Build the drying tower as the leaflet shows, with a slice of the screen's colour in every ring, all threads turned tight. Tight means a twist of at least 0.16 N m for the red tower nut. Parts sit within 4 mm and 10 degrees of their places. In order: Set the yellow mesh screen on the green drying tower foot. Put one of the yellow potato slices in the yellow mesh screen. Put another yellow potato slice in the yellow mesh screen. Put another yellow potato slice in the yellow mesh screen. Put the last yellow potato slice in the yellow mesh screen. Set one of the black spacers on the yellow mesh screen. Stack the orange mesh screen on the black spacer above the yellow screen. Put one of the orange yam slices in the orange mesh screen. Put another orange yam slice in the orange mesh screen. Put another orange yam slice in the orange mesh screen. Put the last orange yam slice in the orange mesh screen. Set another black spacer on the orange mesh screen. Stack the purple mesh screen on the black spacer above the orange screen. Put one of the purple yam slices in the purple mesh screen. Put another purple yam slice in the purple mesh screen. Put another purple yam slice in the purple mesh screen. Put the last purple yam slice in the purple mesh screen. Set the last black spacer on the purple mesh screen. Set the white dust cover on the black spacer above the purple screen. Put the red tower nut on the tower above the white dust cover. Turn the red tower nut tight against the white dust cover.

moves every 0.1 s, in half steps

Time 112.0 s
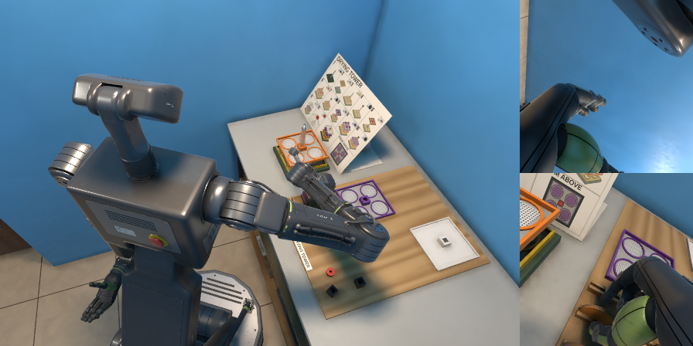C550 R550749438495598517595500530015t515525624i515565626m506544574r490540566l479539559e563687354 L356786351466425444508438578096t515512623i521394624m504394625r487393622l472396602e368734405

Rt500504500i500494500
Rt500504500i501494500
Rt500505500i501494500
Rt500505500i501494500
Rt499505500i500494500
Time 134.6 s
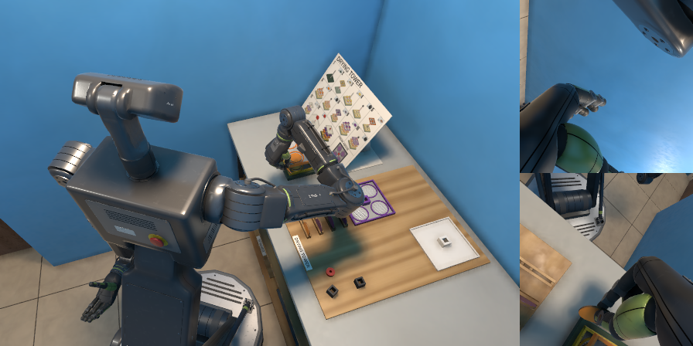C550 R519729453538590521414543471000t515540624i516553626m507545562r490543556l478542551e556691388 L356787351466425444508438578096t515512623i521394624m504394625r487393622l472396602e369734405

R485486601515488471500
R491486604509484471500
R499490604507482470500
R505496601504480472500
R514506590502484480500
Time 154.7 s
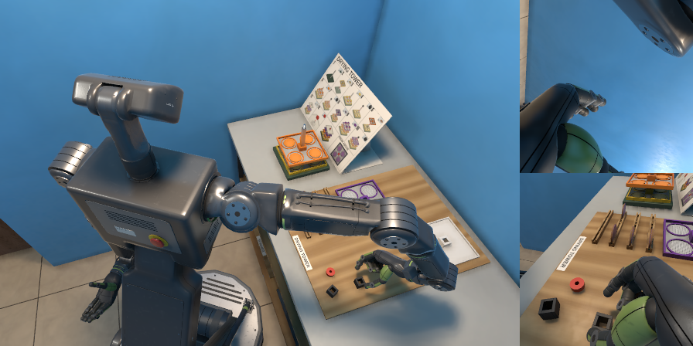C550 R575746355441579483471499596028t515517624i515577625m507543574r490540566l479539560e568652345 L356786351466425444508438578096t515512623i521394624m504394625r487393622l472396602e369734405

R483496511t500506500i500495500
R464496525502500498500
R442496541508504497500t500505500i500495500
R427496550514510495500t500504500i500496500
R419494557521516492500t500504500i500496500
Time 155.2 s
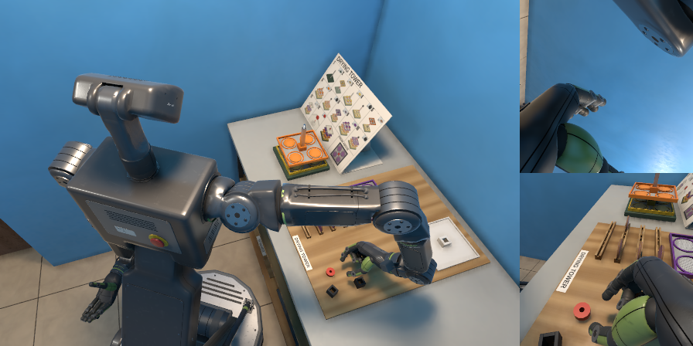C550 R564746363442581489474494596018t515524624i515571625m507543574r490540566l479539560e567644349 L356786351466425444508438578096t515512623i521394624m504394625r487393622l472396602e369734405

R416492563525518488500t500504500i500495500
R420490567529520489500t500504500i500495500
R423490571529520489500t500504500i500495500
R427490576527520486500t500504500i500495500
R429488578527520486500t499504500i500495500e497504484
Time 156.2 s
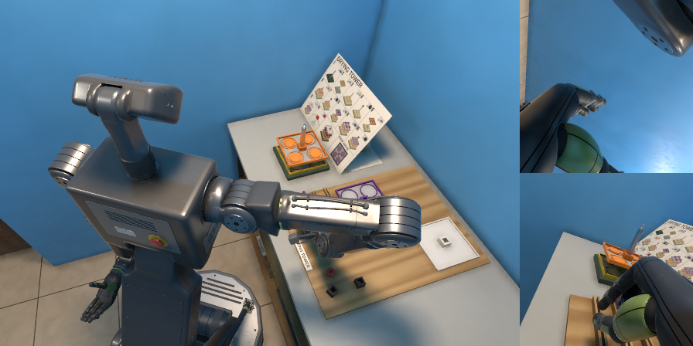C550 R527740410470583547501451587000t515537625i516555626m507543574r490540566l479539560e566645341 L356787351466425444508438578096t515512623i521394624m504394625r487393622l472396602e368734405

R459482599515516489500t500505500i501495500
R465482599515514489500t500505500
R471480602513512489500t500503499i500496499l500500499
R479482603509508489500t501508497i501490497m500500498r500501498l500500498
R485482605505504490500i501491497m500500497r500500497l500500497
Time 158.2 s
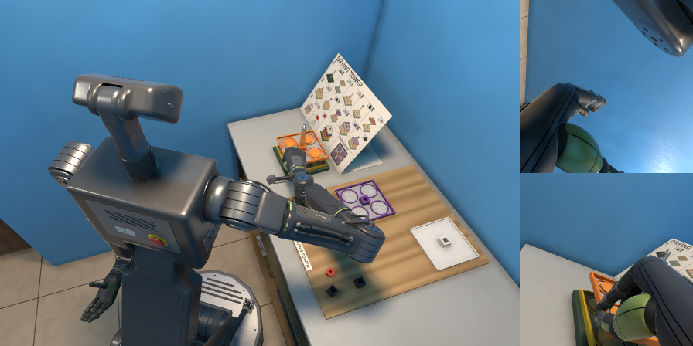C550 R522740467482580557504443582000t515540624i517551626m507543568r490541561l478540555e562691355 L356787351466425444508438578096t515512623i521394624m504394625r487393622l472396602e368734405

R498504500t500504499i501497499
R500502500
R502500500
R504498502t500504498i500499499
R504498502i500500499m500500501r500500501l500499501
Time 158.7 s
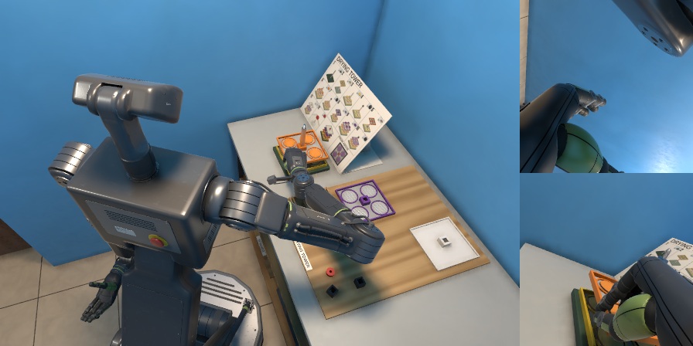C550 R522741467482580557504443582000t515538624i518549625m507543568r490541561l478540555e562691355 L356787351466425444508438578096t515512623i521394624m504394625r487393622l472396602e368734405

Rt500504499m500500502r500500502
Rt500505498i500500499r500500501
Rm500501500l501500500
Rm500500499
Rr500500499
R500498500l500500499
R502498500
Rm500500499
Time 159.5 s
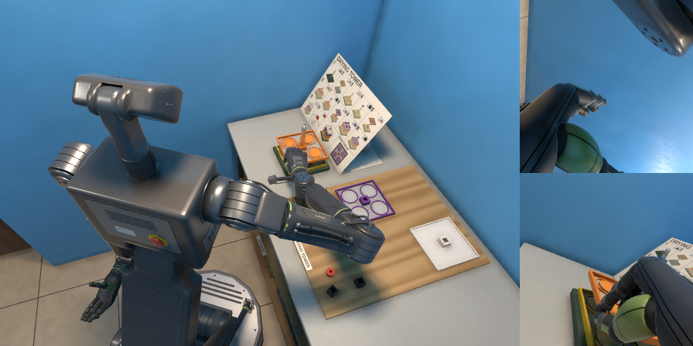C550 R523741467482580557504443582000t515538624i518549625m507544569r490541561l479540555e562691355 L356787351466425444508438578096t515512623i521394624m504394625r487393622l472396602e368734405

hold
Rt500505499i500501500
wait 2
R500500500t500504498
R502500502
R502498502
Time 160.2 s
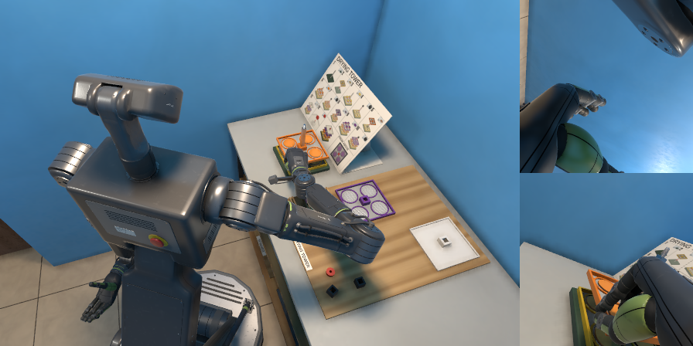C550 R523741467482580557504443582000t515538624i518549625m507544568r490541561l479540555e562691355 L356787351466425444508438578096t515512623i521394624m504394625r487393622l472396602e368734405

hold
hold
hold
R496498500
R494498497
Ri500502500
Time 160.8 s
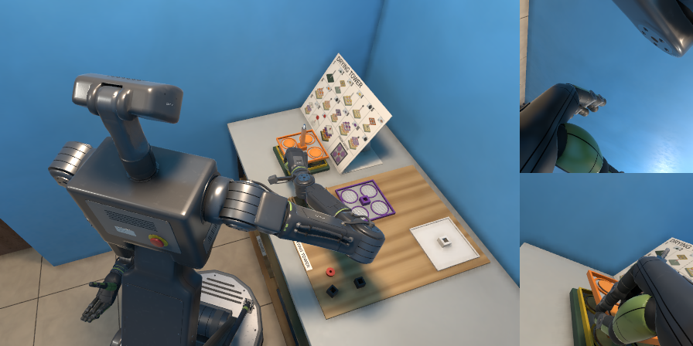C550 R523741467482580557504443582000t515538623i518549625m507544568r490541561l479540555e562691355 L356787351466425444508438578096t515512623i521394624m504394625r487393622l472396602e368734405

R496498500
R496496500
R496492500
R498490500
R500486500t500504499i500502500
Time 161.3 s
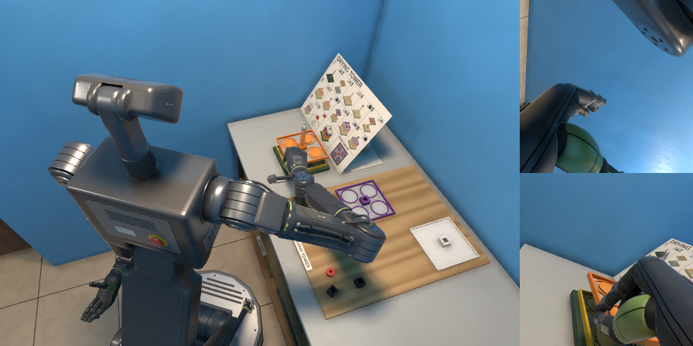C550 R522739467482580557504443582000t515538623i518549625m507544568r490541561l479540555e562690355 L356787351466425444508438578096t515512623i521394624m504394625r487393622l472396602e368734405

R500474500
R498466500
R498476500
hold
hold
hold
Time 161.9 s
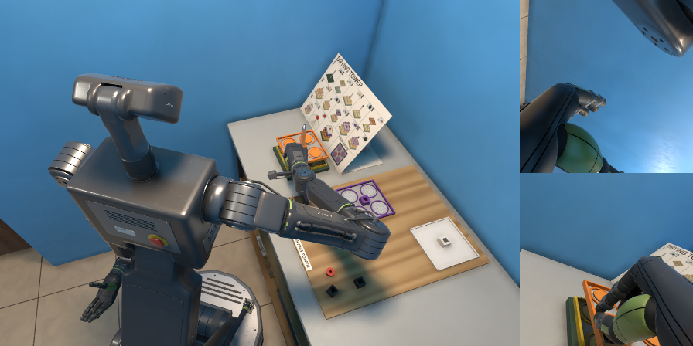C550 R522734467482580557504443582000t515538624i518549625m507544568r490541561l479540555e564686355 L356787351466425444508438578096t515512623i521394624m504394625r487393622l472396602e368734405

R498480496t500501499i500505501m500500501
R499464484500502500500t500490500i499516503m500500503r500500502l500500502
R502468450502506502500t499479500i498527502m500500505r500499503l500500503
R504482414504510502500t500478500i498524500m500500505r500499503
R507498394505514507500t500486500i498518498l500500502
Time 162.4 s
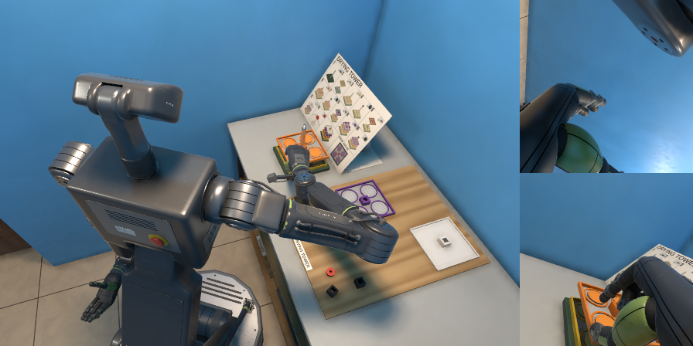C550 R523729457484579559508442581022t514520624i516571627m507543573r491540564l478540558e566678347 L356786351466425444508438578096t515512623i521394624m504394625r487393622l472396602e368734405

R514508391505516510500i499508498r500500502
R520514391503516516500t500499500i499503499
R524518394502514520500i500499500l501499501
R529520396500512522500t501501500i500499500
R535520397498508524500t501501501
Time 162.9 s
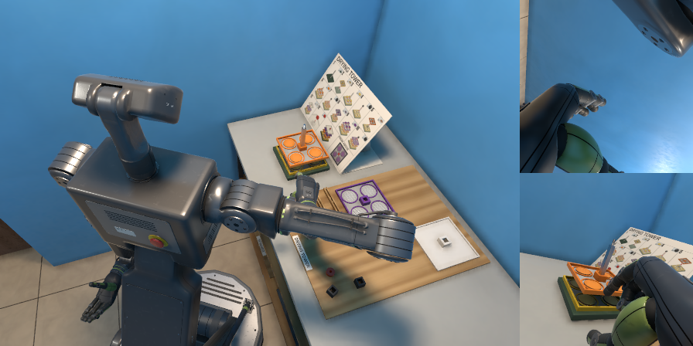C550 R529732427481575563528442577031t514515624i515578626m507543574r491540566l479539560e567657339 L356787351466425444508438578096t515512623i521394624m504394625r487393622l472396602e368734405

R541518397496502522500i500499500
R545518400492496519500t500501501
R549518402488486517500t500501500
R551518406485478515500t500502500i500499500
R550514414481474512500t500501500
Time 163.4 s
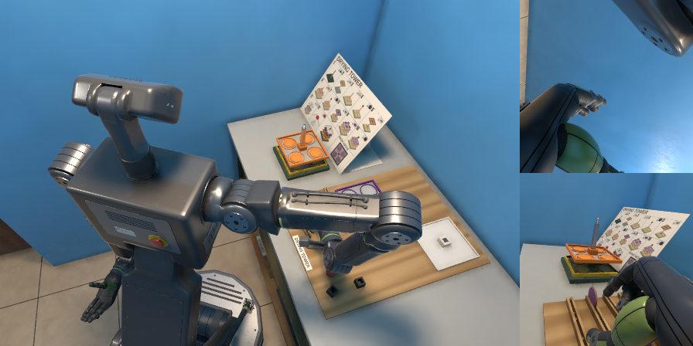C550 R539737402465574557532452582029t515516625i515577626m507543574r491540566l479539560e566642342 L356787351466425444508438578096t515512623i521394624m504394625r487393622l472396602e368734405

R549512426479470508500
R546510436479468506500
R543508442479468506500
R543506446480468504500
R543506450478468504500
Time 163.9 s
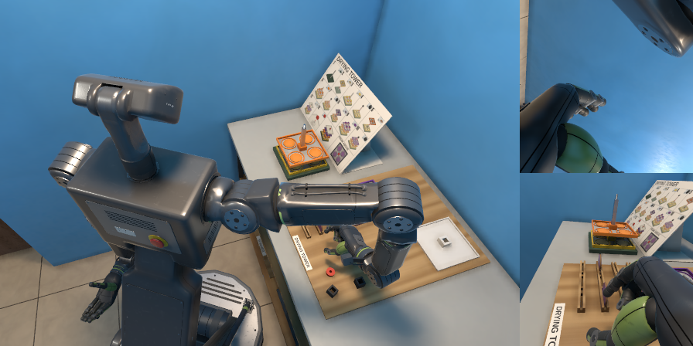C550 R552740381446580527506472596028t515517625i515576626m507543574r491540566l479539560e565638346 L356786351466425444508438578096t515512623i521394624m504394625r487393622l472396602e368734405

R542506452478468504500
R542506452478468502500
R547506450476468502500
R553506448476470502500
R557508447480476502500
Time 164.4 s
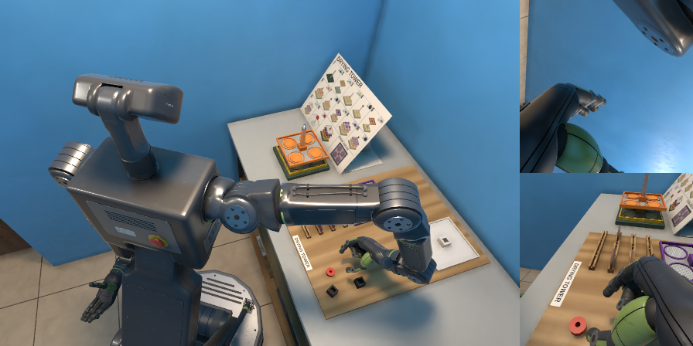C550 R565743365441580493478493597028t515517625i515576626m507543574r491540566l479539560e567643348 L356786351466425444508438578096t515512623i521394624m504394625r487393622l472396602e368734405

R557510449484484501500
R544514460490490499500
R526514476
R511508491
hold
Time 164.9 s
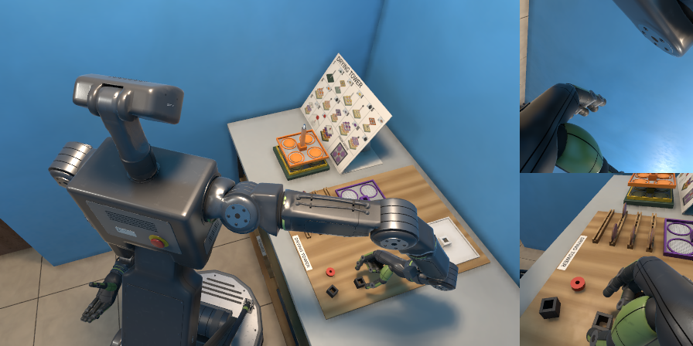C550 R575746355441579482470500595028t515517625i515576626m507543574r491540566l479539560e567652344 L356786351466425444508438578096t515512623i521394624m504394625r487393622l472396602e368734405

hold
R498498502
R498502502t500505500i500494500
R496518502
R494534501t500505500i500494500
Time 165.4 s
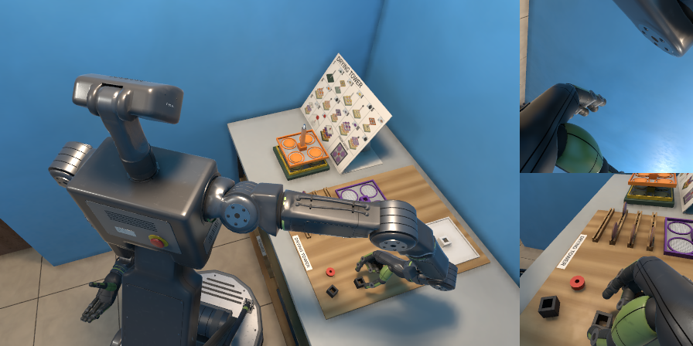C550 R575748355442579482470500595022t515520625i515572626m507543574r491540566l479539560e567654343 L356786351466425444508438578096t515512623i521394624m504394625r487393622l472396602e368734405

R496540502t500505500i500494500
R498536502500500500500t500504500i500494500
R498524502t500505500i500494500
R498510502t500505500i500494500
Rt499505500i500493500
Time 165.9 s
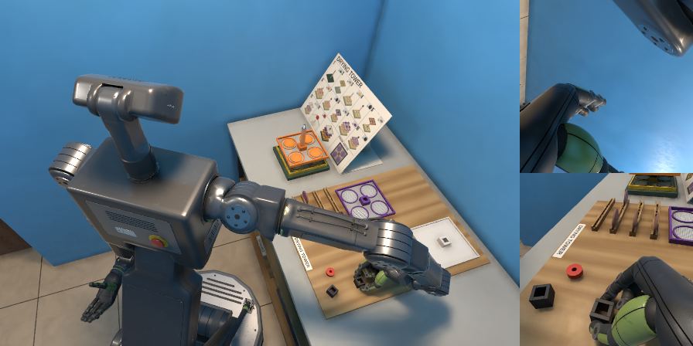C550 R574756355441579482470500595012t516526625i515564626m507543574r491540566l479539560e566663338 L356786351466425444508438578096t515512623i521394624m504394625r487393622l472396602e368734405

Rt499503499i500495499
Rt500508498i501492497m500500498r499501498l500501498
R498494500t501513496i502488495m500500497r500500497l500500497
R498484502m500500497r500500497
R498474502t501514496i502487496m500500497r500500497l501500497
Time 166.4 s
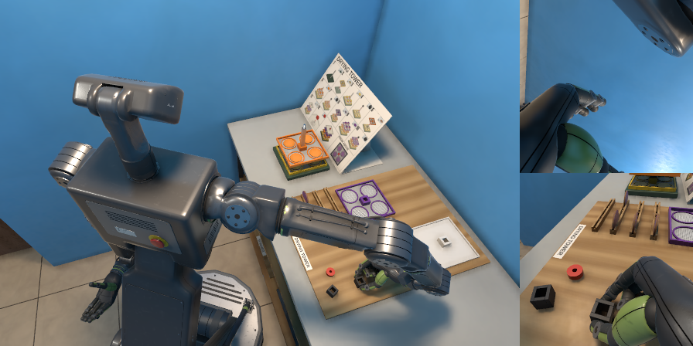C550 R574755355441579482470500595011t515527624i515562625m507544571r490540563l479539557e566661339 L356786351466425444508438578096t515512623i521394624m504394625r487393622l472396602e368734405

R500470502m500500497r500500497
R498472502m500500497r500500497l501501498
R498482502t501513497m500500497r500500497l500500498
hold
Rm500500497r500501498l500500498
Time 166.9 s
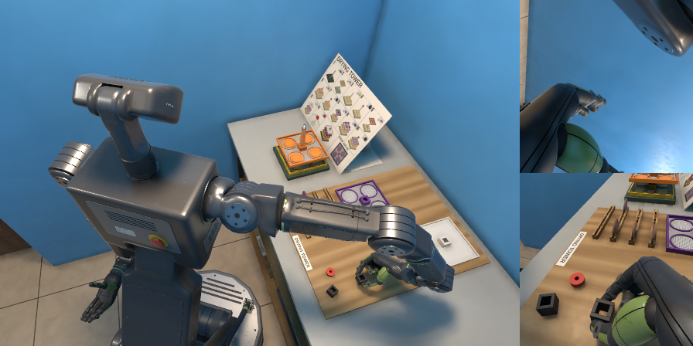C550 R574750355441579482470500595011t515527624i515562625m507544567r491540559l479539554e567656342 L356786351466425444508438578096t515512623i521394624m504394625r487393622l472396602e368734405

hold
R499496506m500500497r499501498l500501499
R504488522
R508480545
R512476573502500502500m500501499r500502499l500501499
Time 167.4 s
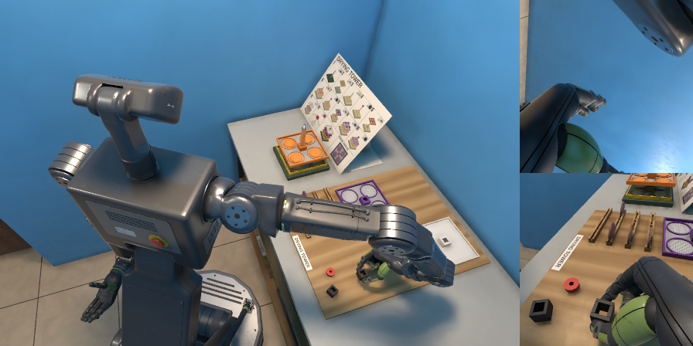C550 R576748360441579482470500595011t515527624i515562625m507544564r490541557l479540552e567655343 L356786351466425444508438578096t515512623i521394624m504394625r487393622l472396602e368734405

R511476597502500504500
R509476607503500506500
R507474607506502505500
R503474603506504505500
R499472600503502506500
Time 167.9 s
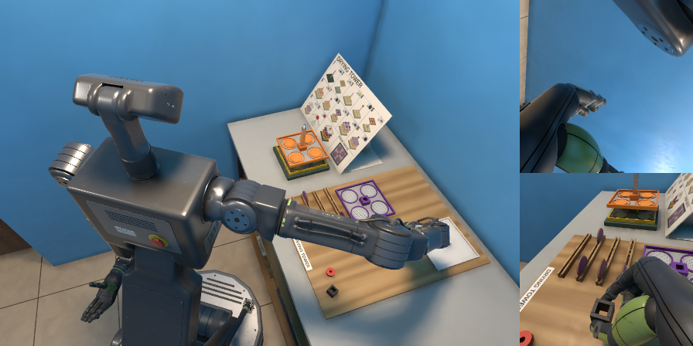C550 R578742387438577485471495596011t515527624i515562625m507545563r490543556l478541551e566667339 L356786351466425444508438578096t515512623i521394624m504394625r487393622l472396602e368734405

R495472602503502506500
R491470604505502507500
R487468605505502507500
R483466605504502504500
R477464602
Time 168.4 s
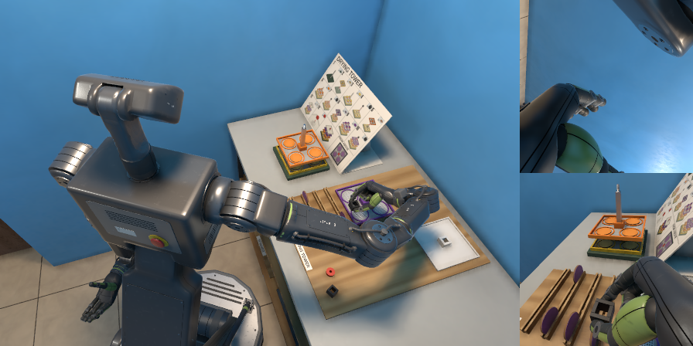C550 R576734415433573488472490596011t515527624i515562625m507545563r490543556l478541551e565683350 L356786351466425444508438578096t515512623i521394624m504394625r487393622l472396602e368734405

R475464600
R471462600
R467462599500500498500
R463460597498500496500
R459460595497500494500
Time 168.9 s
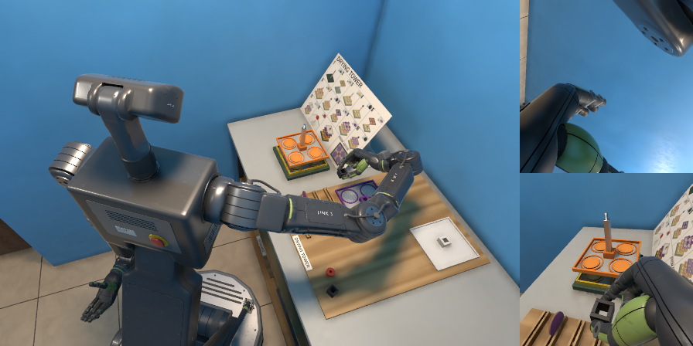C550 R568724442433574487472491596011t515527624i515562625m507545563r490543556l478541551e564686368 L356786351466425444508438578096t515512623i521394624m504394625r487393622l472396602e368734405

R456458592497500492500
R454458592497498492500
R450458590495498491500
R446458590495500493500
R442458585497500494500
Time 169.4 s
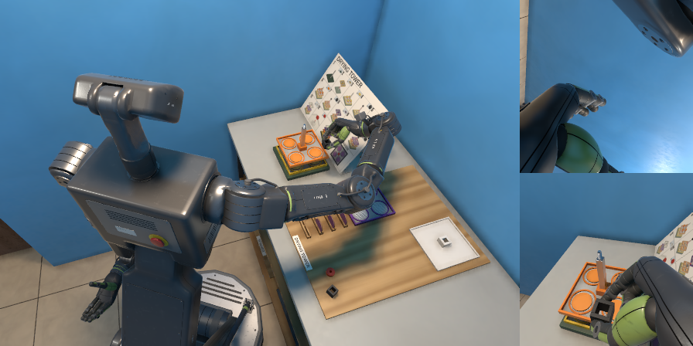C550 R555714467439577483470498595011t515527624i515562625m507545563r490543556l478541551e560683387 L356786351466425444508438578096t515512623i521394624m504394625r487393622l472396602e368734405

R439458581497498494500
R441462575497500494500
R444470565498500496500
R456484546
R469494527
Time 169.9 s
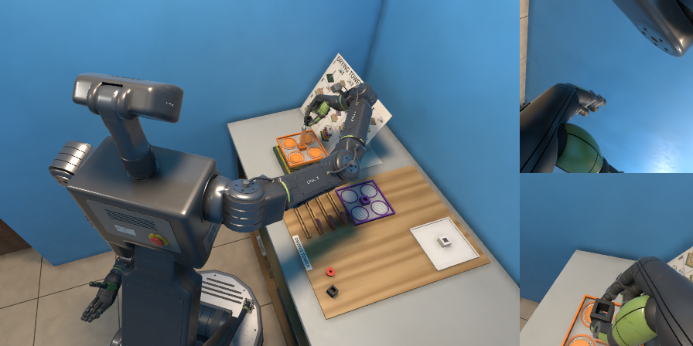C550 R541706486442579480469502595011t515527624i515562625m507545563r490543556l478541551e553678404 L356787351466425444508438578096t515512623i521394624m504394625r487393622l472396602e368734405

R485500511
hold
hold
hold
hold
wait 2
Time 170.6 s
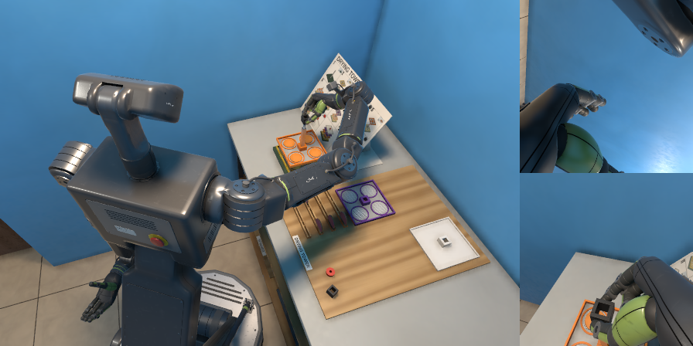C550 R539706488442579480469501595011t515527624i515562625m507545563r490543556l478541551e552678405 L356786351466425444508438578096t515512623i521394624m504394625r487393622l472396602e368734405

R498496496
hold
hold
hold
R496510498498500498500
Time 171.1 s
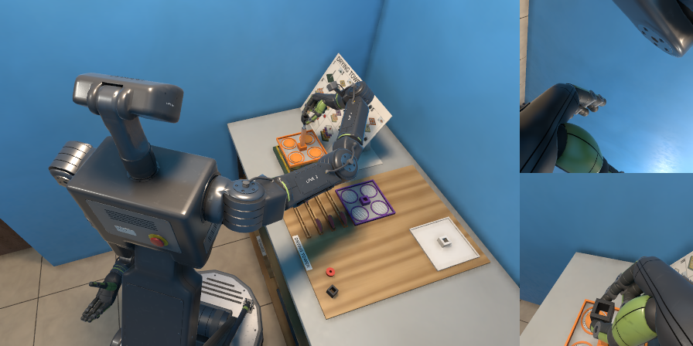C550 R539706487442579480469501595011t515527624i515562625m507545563r490543556l478541551e552678405 L356786351466425444508438578096t515512623i521394624m504394625r487393622l472396602e368734405

R494524497
R494528497
R498522498
R498512498
hold
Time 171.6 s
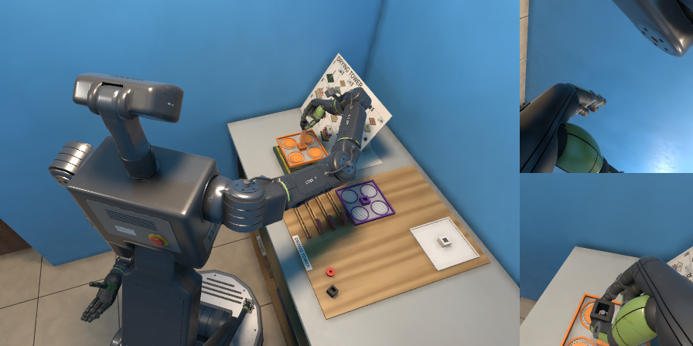C550 R539712487443579479469503595011t515527624i515562625m507545563r490543556l478541551e551681404 L356786351466425444508438578096t515512623i521394624m504394625r487393622l472396602e368734405

hold
hold
R498504498500500498500
R498514498
R498536498
R498554500498500500500
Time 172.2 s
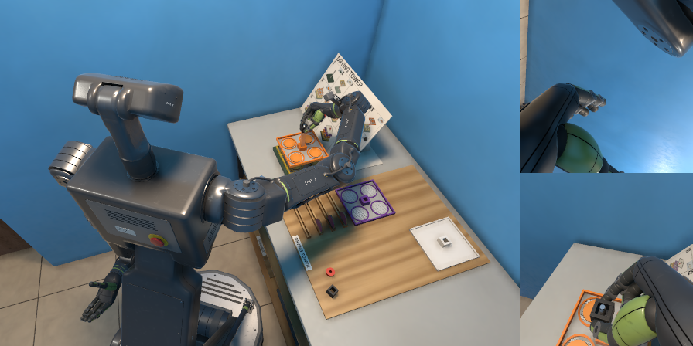C550 R539718487443580479469503595011t515528624i515562625m507545563r490543556l478541551e551682404 L356786351466425444508438578096t515512623i521394624m504394625r487393622l472396602e368734405

R498562500
R500558498
R500556498
R498554498
R498538498
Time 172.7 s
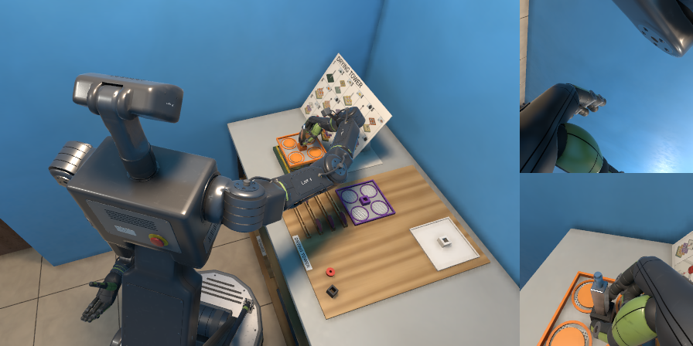C550 R539734487443579478469504595011t515528624i515562625m507545563r490543556l478541551e547687407 L356786351466425444508438578096t515512623i521394624m504394625r487393622l472396602e368734405

R498520498
R500506498
hold
hold
Rt501510497i502490497
R498496498t500503499i500497499
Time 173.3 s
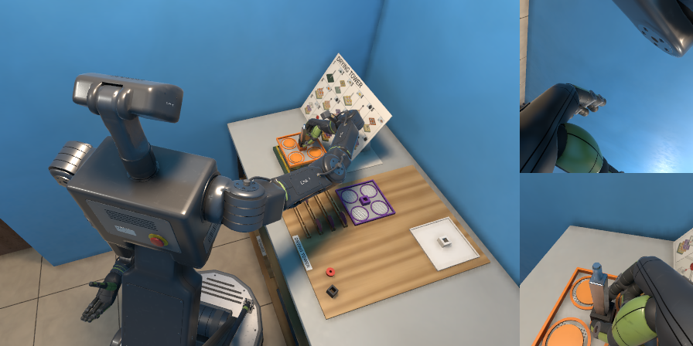C550 R539736487443580479469504595011t515528624i515562626m507545563r490543556l478541551e546688408 L356786351466425444508438578096t515512623i521394624m504394625r487393622l472396602e368734405

Rt500499500i500501500
R500494498t500497500i500503500
R506488501t500495500i500505500
R512480503t500486500i500516499m500499505r500500503l500500503
R522468504t500490500i500513500m500498507r500499504l500499503
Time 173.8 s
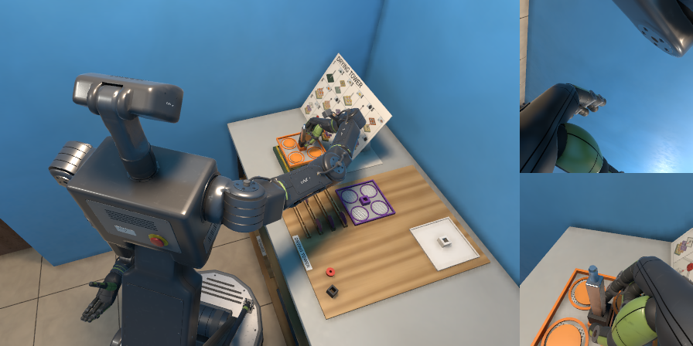C550 R540734487443580479469504595018t515523624i515568626m507545563r490543556l478541551e546686409 L356786351466425444508438578096t515512623i521394624m504394625r487393622l472396602e368734405

R531458495502500500500t500494500m499498507r500498507l501498506
R542462460506498503500m499500506
R549476422510494505500r500501503l500500503
R555488404514492505500m500501503r500500502l500500502
R557494405520490502500
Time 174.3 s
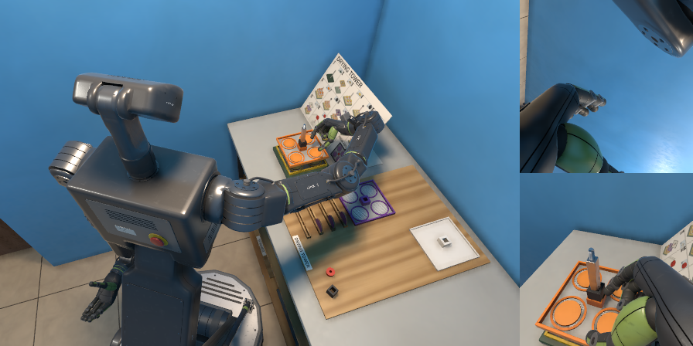C550 R552727475442580482466496594032t515514624i515579626m506543573r490541564l478540558e554686397 L356787351466425444508438578096t515512623i521394624m504394625r487393622l472396602e368734405

R558498409522490498500e529518420
R558502413521492494500r500499501l500500501e525512424
R562506415515498489500
R566510417509502485500r500500501
R567516424504506478500
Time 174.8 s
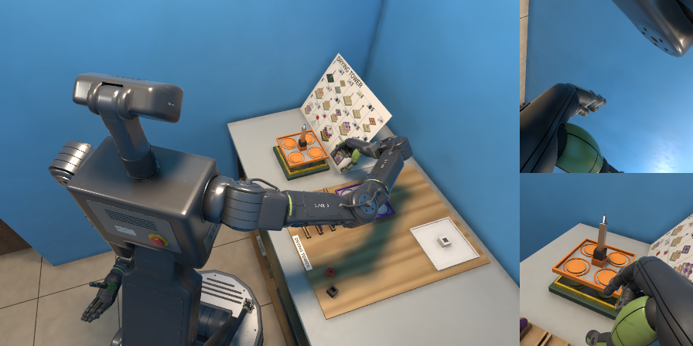C550 R570729452449586493461484591032t515514624i515579626m506544574r490540566l478539560e562687375 L356786351466425444508438578096t515512623i521394624m504394625r487393622l472396602e368734405

R567522428498510474500
R568530434493512471500
R568536440491514471500
R558544453492510475500
R547548464496506482500
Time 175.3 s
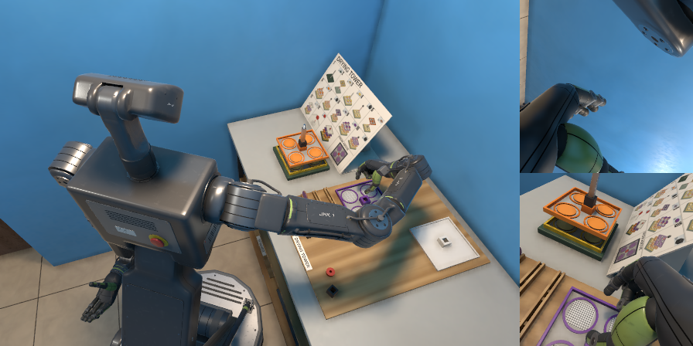C550 R589738435471596493468497595032t515514624i515579626m506544574r490540566l478539560e565683361 L356786351466425444508438578096t515512623i521394624m504394625r487393622l472396602e368734405

R530544481497504490500
R513534491
R502516498
hold
R498498500
hold
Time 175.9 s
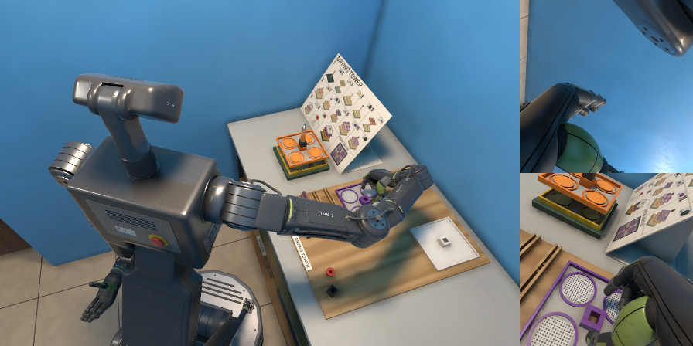C550 R594746432475597492470500595032t515514624i515579626m506544574r490540566l478539560e564685362 L356786351466425444508438578096t515512623i521394624m504394625r487393622l472396602e368734405

R496502500t500505500i500495500
R494516501
R492532503t500505500i500495500
R494540501t500504500i500494500
R498536500t500504500i500494500
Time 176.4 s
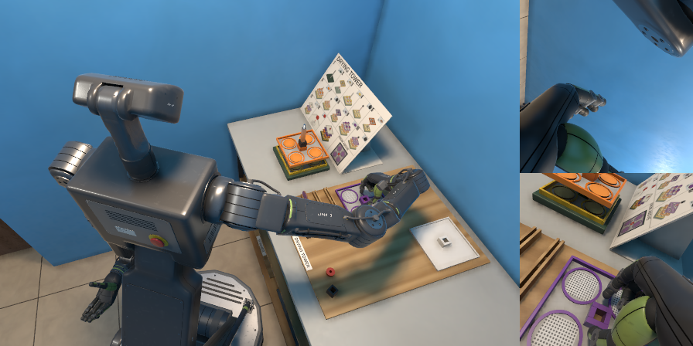C550 R593753432475597492470500595023t515520624i515573626m506544574r490540566l478539560e563688364 L356786351466425444508438578096t515512623i521394624m504394625r487393622l472396602e368734405

R500522500t500504500i500494500
R500508500t500504500i500494500
R498502500t500504500i500494500
Rt500505500i500494500
Rt500504499i500495498
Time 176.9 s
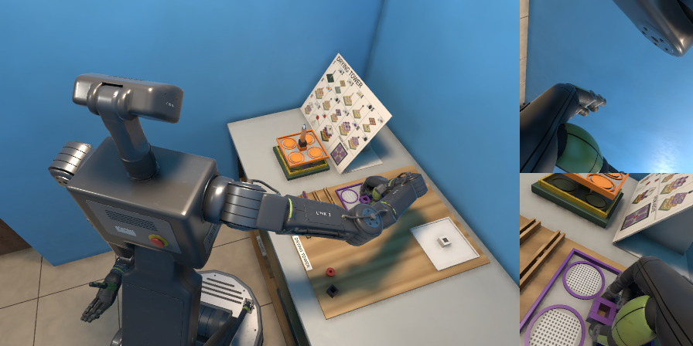C550 R593756432475597492470500595016t515524625i515565626m506544574r490540566l478539560e562690366 L356786351466425444508438578096t515512623i521394624m504394625r487393622l472396602e368734405

Rt500509498i501491497m500500497r500500497l501500498
R498496500t501513497i502487496
R498492500t501513497m500500497r500500497l501500497
R498482500t501514496i502486496m500500497r500500497
R498474500i502487496m500500497r500500497l501500498
R496468500t501514497m500500497r500500497l500500498
